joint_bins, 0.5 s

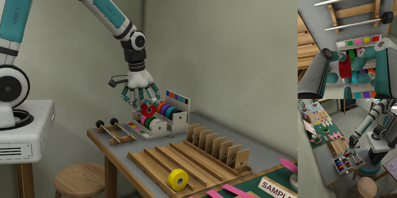R joints -27 9 122 -3 39 -17, 481 209 112, 17 5 -98, 68 71 16, 48, tips 0 -17 143, 25 -8 109, 16 22 109, -30 42 148, -26 -9 108. Torso joints 593. Base. Camera 300 -808 448, 19 94 -28, 98 -18 4

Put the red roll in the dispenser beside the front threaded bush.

88 153 100 113 131 177 54 128 128 128 128 128 128 128 128 128 128 128 128 128 128 128 128 128 128 128
